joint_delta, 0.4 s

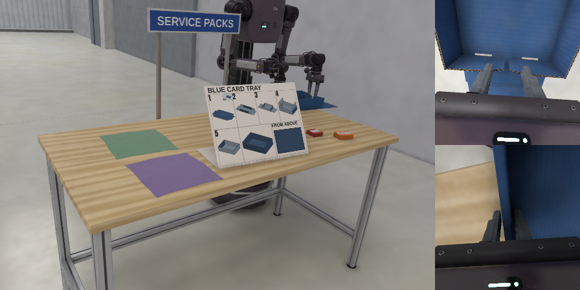R joints -9 5 -26 105 5 -95 -152, 369 -85 30, 0 0 -100, 10 100 0, 20. L joints -9 -2 -3 112 -10 -103 -83, 396 190 75, 0 0 -100, -100 10 0, 47. Torso joints 845. Base. Camera 1780 -1538 533, -75 55 -37, 57 82 7

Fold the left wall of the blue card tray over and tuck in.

R505501492503500493508506 L500500500499500501500501 B500500500
